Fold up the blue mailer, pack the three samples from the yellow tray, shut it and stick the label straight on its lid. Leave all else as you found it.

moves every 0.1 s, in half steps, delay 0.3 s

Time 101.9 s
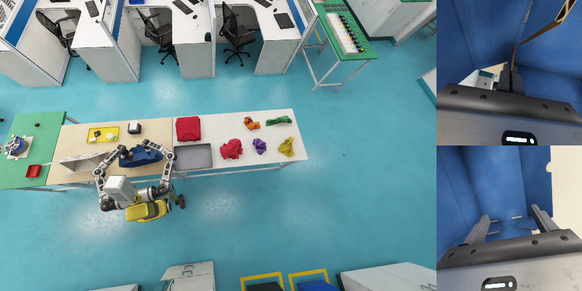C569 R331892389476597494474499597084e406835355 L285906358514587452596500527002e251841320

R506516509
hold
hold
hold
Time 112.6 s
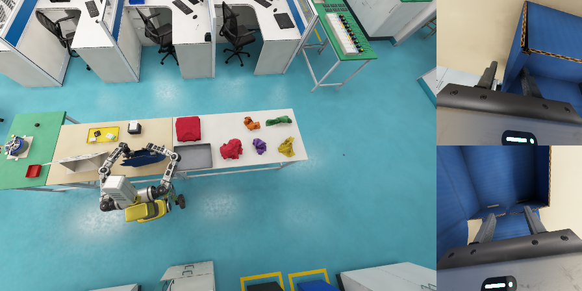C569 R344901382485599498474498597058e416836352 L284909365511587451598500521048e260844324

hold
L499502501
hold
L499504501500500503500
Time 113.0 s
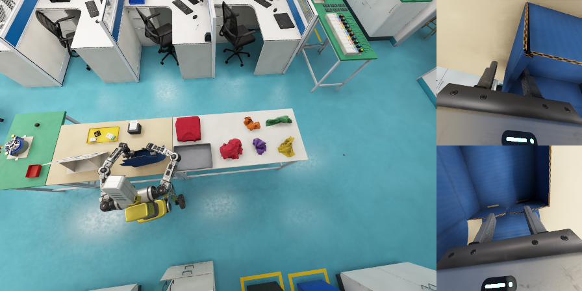C569 R344901382485599498474498597058e416836352 L284909365511587451598500521040e260844324

hold
L499504501
L499512501500500500497
L499522501
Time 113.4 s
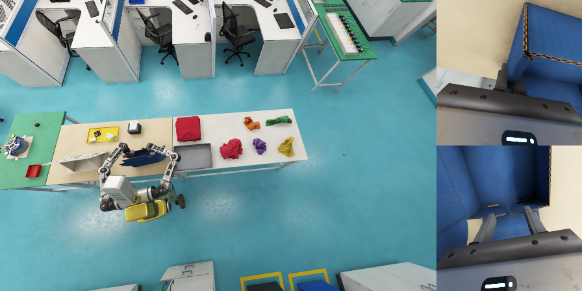C569 R343901382485599498474498597058e416836352 L284909365511587451598500521009e260844324

R507524499 L499530501
L499540501
R504524499 L499548501500500500505
R503524497 L500552500
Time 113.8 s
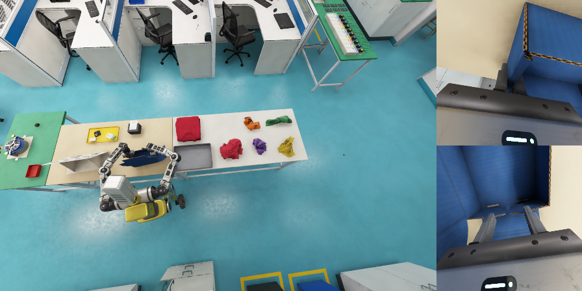C569 R343901382484599498474498597058e416836352 L284909365511587451598500521009e260845324

R500524497 L500552497
L501548496
L500546494
hold
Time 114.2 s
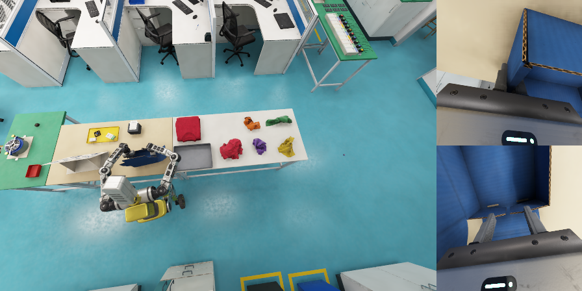C569 R343901382485599498474498597058e415836352 L284912365511587453598500522010e260846324

hold
hold
hold
R518490502497490497460 L502528490
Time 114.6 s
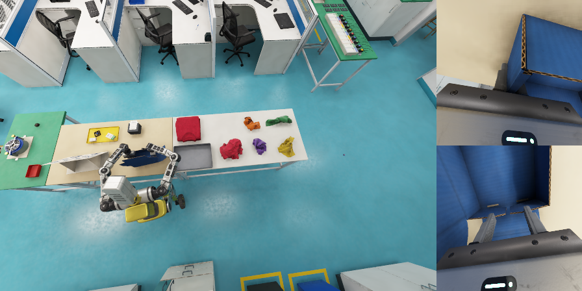C569 R343901382485599498475498597058e415836352 L284914366509589456598500521010e260846324

R537460506499480499460 L502520490
R546454516503472500464 L503510489
R548468518506466500500 L503502489
R549480516506464500500 L503502489
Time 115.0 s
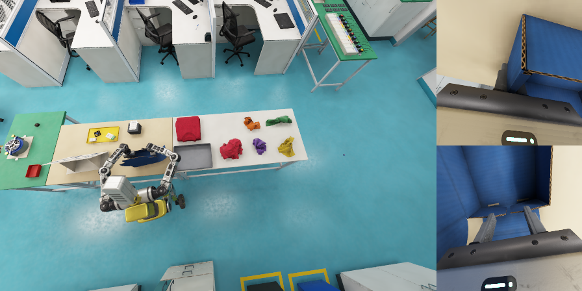C569 R345900382486599497471499596043e416836352 L284914366510589456598500521009e259846324

R549482513504462501500
R548484515504462501500 L503504492
R548488515506462500500
R544490510507462502500 L503506494
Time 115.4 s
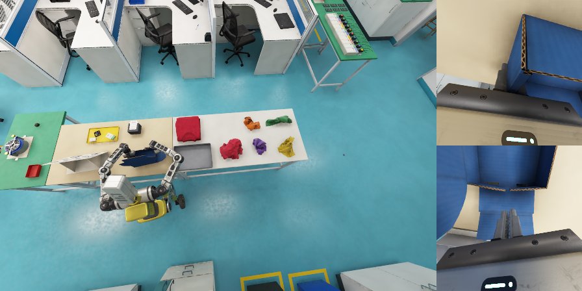C569 R357891385486599497446495584005e426834348 L284913365510588453598500522009e259846324

R537494509506464503500
R530498507506464503500
R527500505506462503500
R525502503506462503500
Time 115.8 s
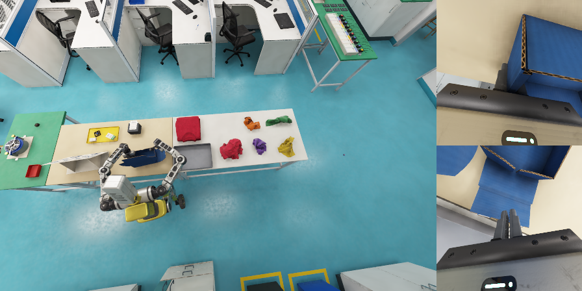C569 R367888388486599497424491565005e432834344 L284913365510588453598500522009e259846324

R521502505506464503500e513498490
R520504503506464503500 Le510500504
R518504502506462503500
R518506502506462503500
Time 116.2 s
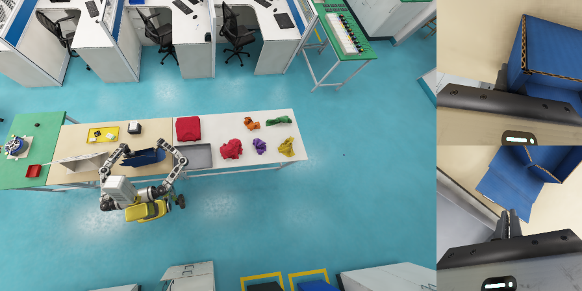C569 R372888389484599497411487544005e435835342 L284913365510588453598500522009e259846324

R517508503506464503500
R516512502506464503500
R517518500506462506500
R514536500506464506500
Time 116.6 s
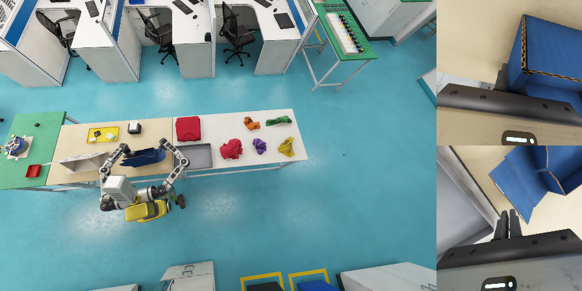C569 R377889389482598497402483513005e438836340 L284913365510588453598500522009e259845324

R510556502506470503500
R503582500503482500500
R496594499
R496562499
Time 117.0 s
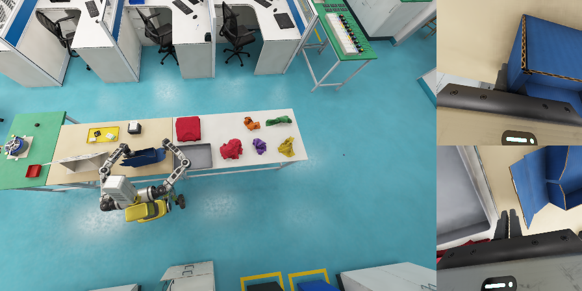C569 R380893389480598496403479488005e440839339 L284913365510588453598500522009e260845324

R500520500
R499502501
hold
R497502500500500503540
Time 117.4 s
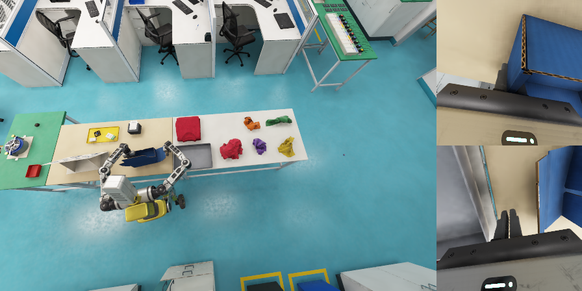C569 R380910389480598495404479480005e439844339 L284913365510588453598500522009e259845324

R489508500493498513540
R476514495487496524535e494508506
R459506490483494528500e489510508
R448488487481494527500
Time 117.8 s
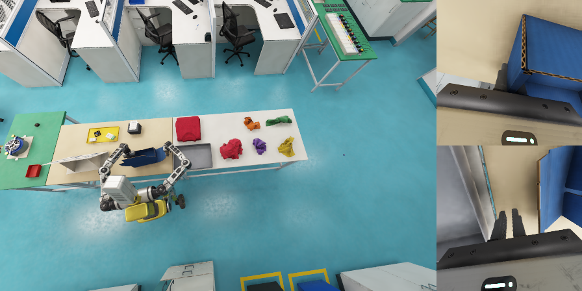C569 R379910389476597493405475480043e439845339 L284913365510588453598500522009e260845324

R449472485481494518500
R455460485483492505500
R456450484486492488500
R452446482488494479500
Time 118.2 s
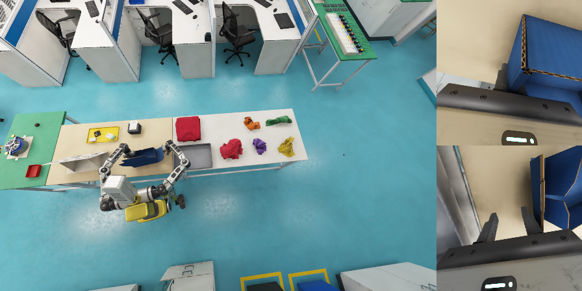C569 R371910386460590481412457481048e437847341 L284913365510588453598500522009e260845324

R448450481486492474500
R442460481485492473500
R438468479485494470500
R435478479485494470500
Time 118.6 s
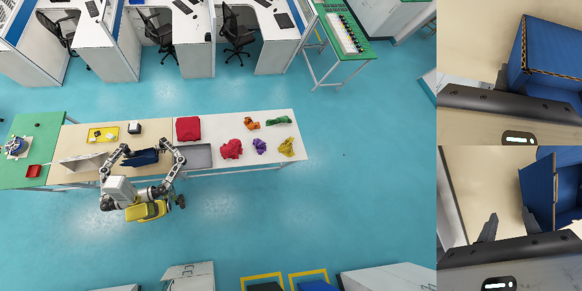C569 R359897382472591468409465480048e424842349 L284913365510588453598500521009e260845324

R435494479485496470500
R439510481488498470500
R452524485492498472500
R468536492495498477500
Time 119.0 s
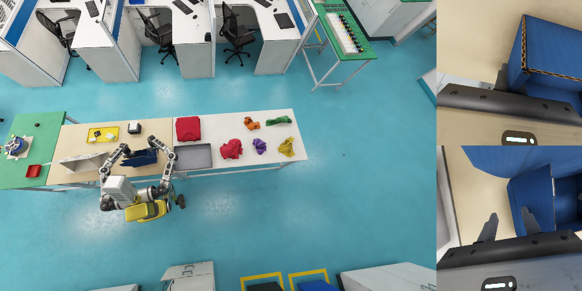C569 R345892378495590456403484479047e403839355 L284913365510588453598500521009e259845324

R492544500496500487500e460518499
R513548504496500496500e493520501
R518556507e506522500
R517566509
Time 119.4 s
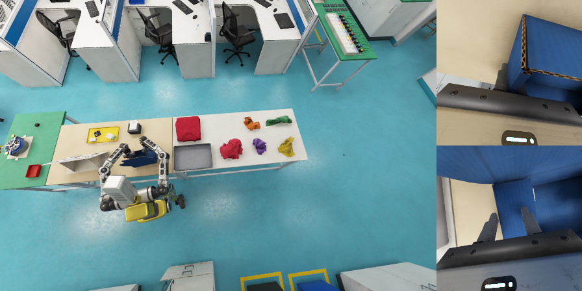C569 R338897376511587452402500478048e387841356 L284913365510588454598500521009e259844324

R515580507
R515560504
R508520503
L500504494494500500500
